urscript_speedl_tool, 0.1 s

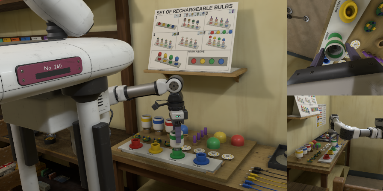R 109 458 1136, 0 100 0, -3 0 100, 66. Base. Camera 1378, -2 23 97, 100 6 0

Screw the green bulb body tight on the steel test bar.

speedl(in_tool([0.000, 0.000, 0.000, 0.00, 0.00, -0.16]), a=5)
rq_move(89)
set_base([0.000, 0.000, 0.00])
